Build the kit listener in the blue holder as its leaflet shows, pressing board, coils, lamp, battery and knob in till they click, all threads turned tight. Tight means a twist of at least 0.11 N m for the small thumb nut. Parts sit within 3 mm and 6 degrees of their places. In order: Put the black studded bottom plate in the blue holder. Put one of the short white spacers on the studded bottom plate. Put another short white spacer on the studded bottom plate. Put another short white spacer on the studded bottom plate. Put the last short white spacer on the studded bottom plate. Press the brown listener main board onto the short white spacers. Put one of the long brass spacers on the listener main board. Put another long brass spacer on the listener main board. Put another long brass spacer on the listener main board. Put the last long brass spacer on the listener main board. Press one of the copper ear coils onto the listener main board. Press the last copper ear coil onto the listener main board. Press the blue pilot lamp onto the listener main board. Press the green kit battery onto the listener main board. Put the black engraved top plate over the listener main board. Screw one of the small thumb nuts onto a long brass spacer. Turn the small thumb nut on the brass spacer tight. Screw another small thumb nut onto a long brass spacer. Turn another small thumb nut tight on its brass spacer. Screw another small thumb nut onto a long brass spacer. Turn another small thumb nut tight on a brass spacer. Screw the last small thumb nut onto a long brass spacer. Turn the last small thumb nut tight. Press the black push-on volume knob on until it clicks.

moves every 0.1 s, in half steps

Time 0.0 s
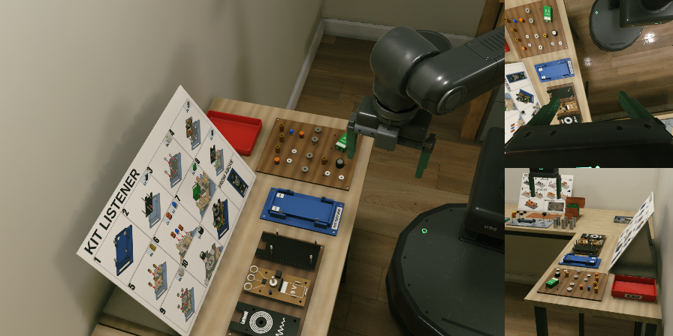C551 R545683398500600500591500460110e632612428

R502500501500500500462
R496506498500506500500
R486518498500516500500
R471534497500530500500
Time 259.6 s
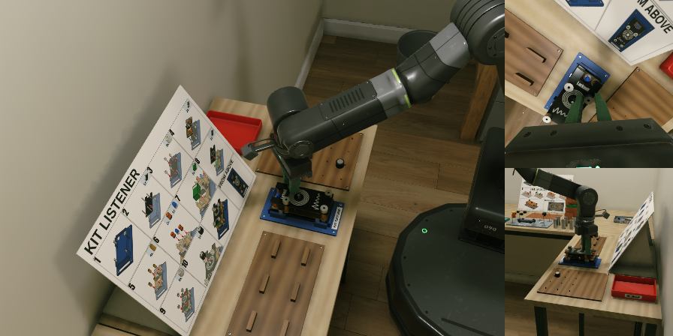C551 R504735427500600500461500592022e585631426

R503498499500492500500
R503498499500450500500
R503498499500406500500
R502498501500386500500
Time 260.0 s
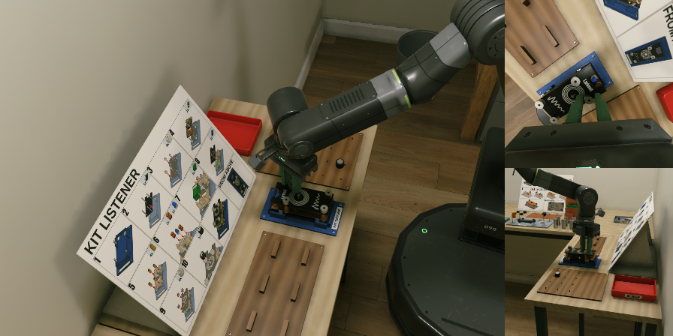C551 R504735427500600500423500564022e585631426

R502498501500382500500
R502498501500380500500
R502498501500380500500
R502498501500382500500
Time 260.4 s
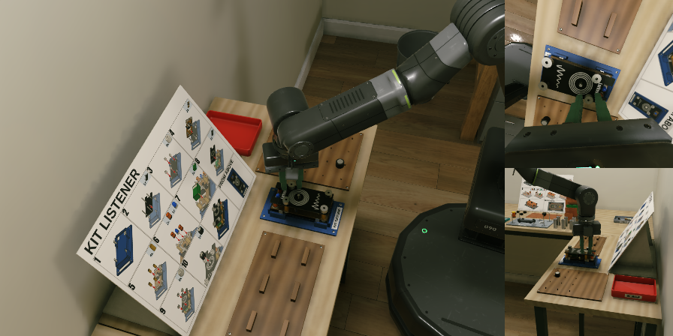C551 R504735427500600500402500479022e585631425

R502498501500382500500
R503498499500380500500
R503500499500380500500
R502500501500382500500
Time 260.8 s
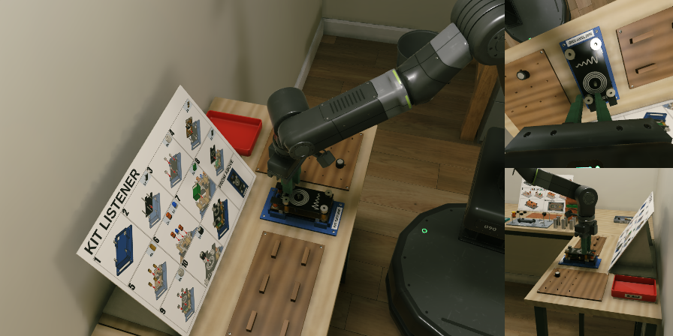C551 R504735427500600500455500411022e585631425

R502498501500382500500
R502498501500382500500
R502498501500382500500
R502498501500382500500
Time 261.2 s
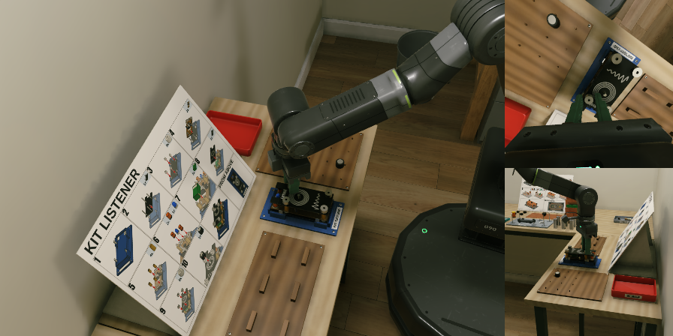C551 R504735427500600500542500409022e585631426

R503498499500380500500
R503498499500380500500
R502498501500382500500
R502498501500382500500
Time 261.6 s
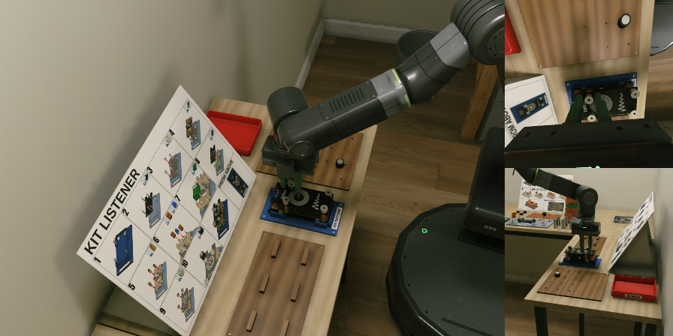C551 R504735427500600500597500476022e585631426

R502500501500382500500
R503500499500380500500
R502498501500380500500
R502498501499382502500
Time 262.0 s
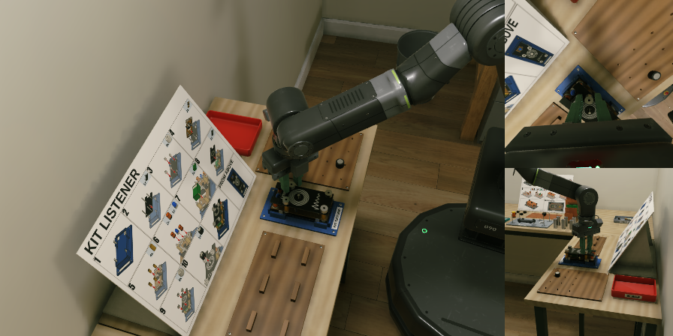C551 R504735427500600500579500561022e585631426

R502498501499382502500
R503498499500382500500
R503498499500390500478
R502498501500430500500
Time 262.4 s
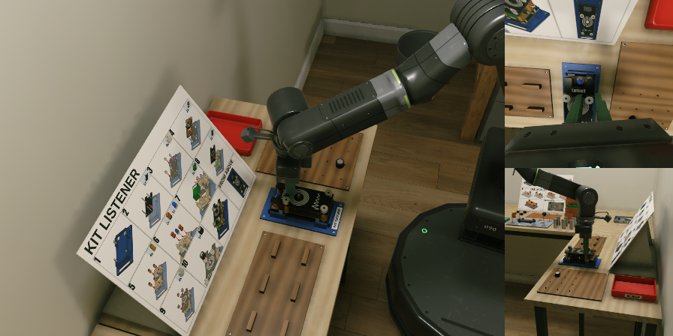C551 R504735427500600500509500600022e585631425

hold
hold
hold
hold
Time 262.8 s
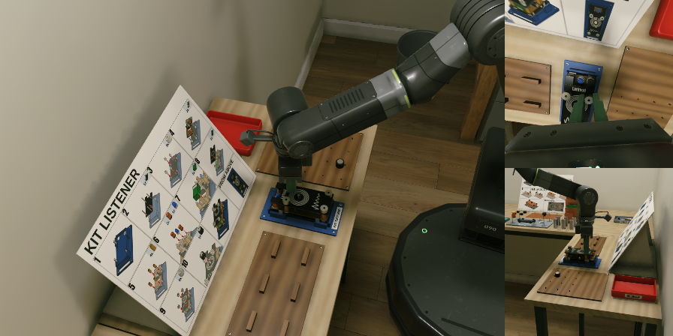C551 R504735427500600500505500600014e585631426

R502498501499508502500
R502498501499550502500
R502498501500594500500
R502500501500614500500
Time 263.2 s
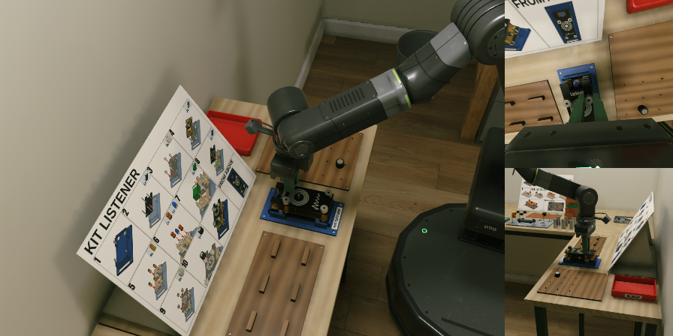C551 R504735427500600500550500587014e585631426

R502500501500618500500
R502500501500618500500
R503498499500618500500
R503498499500620500500
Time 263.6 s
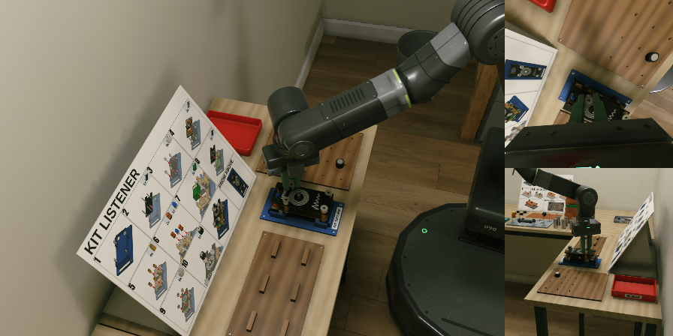C551 R504735427500600500599500515014e585631426

R502500501500620500500
R502500501500618500500
R502498501500618500500
R502500501500618500500
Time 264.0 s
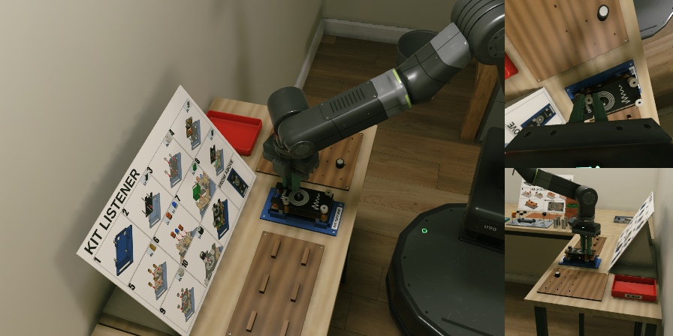C551 R504735427500600500581500441014e585631426

R502500501500620500500
R502500501500620500500
R502498501500618500500
R502498501500618500500
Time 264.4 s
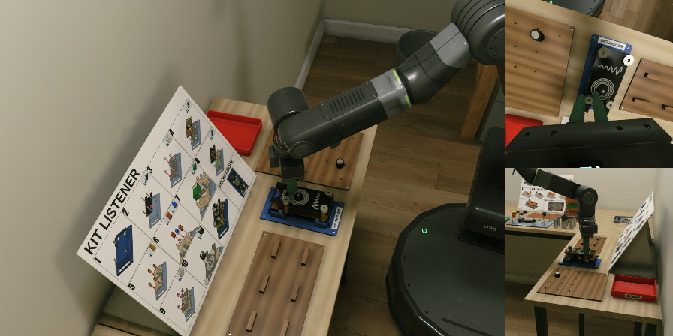C551 R504735427500600500504500400014e585631426

R502500501500620500500
R502500501500620500500
R502498501500618500500
R502498501500618500500
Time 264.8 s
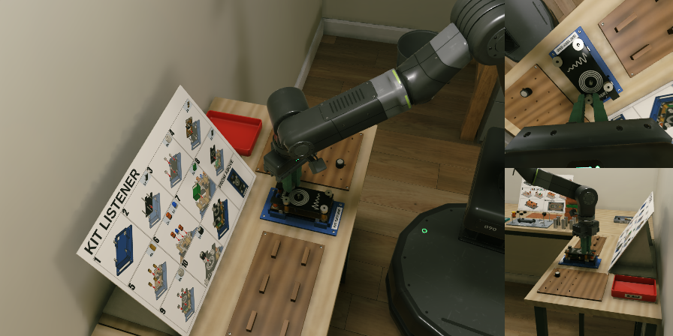C551 R504735427500600500418500443014e585631426

R502500501500618500500
R502498501500620500500
R502498501500620500500
R502498501500618500500
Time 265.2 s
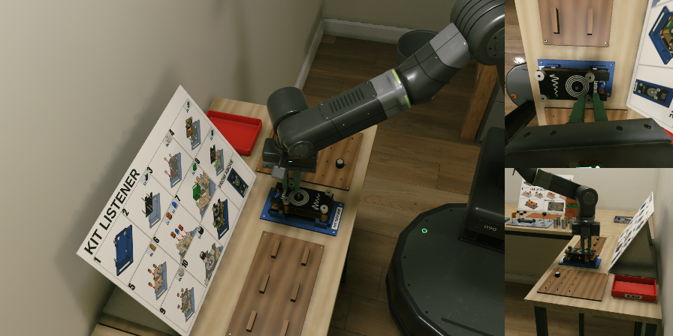C551 R504735427500600500402500519014e585631426

R502500501500618500500
R502498501500618500500
R502498501500610500500
R502498501500570500500
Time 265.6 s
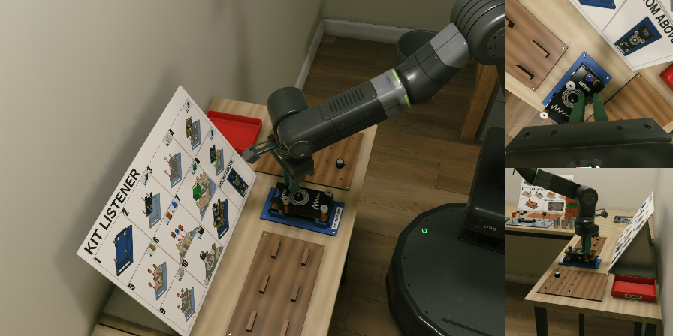C551 R504735427500600500451500587014e585631426

hold
R502498501500504500500
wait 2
R502498501500500500510
R502498501500500500507
hold
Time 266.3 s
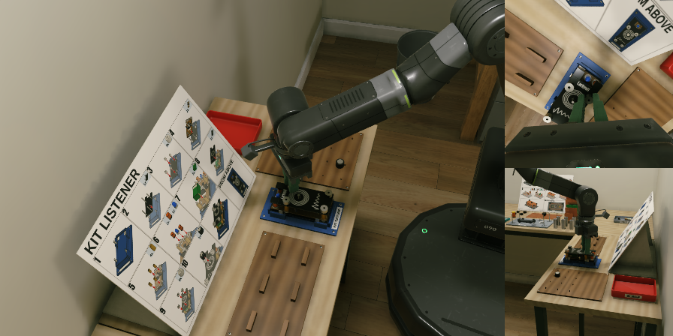C551 R504735427500600500461500592014e585631426

hold
hold
hold
R503500499500492500500
